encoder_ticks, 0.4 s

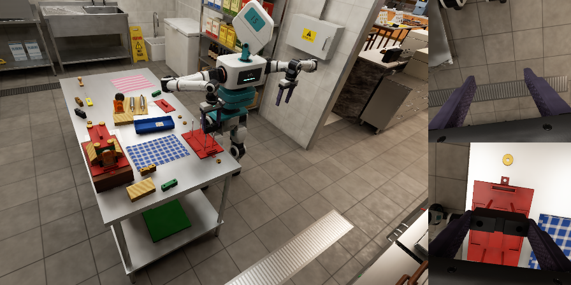R joints 116 93 -98 124 -80 102 32, 320 -406 193, 4 4 -100, -1 -100 -5, 88. L joints 108 36 -81 112 111 -102 80, 372 125 263, 0 0 -100, -1 100 0, 80. Torso joints 395. Base. Camera 1237 -1081 1005, -61 48 -63, 54 83 10
3372,3108,928,3453,1136,3212,2416,88,3273,2460,1125,3320,3311,887,2953,80,395,0,0,2048

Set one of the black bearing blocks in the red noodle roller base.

3360,3115,921,3456,1126,3198,2413,78,3272,2461,1125,3322,3311,887,2953,80,395,0,0,2048
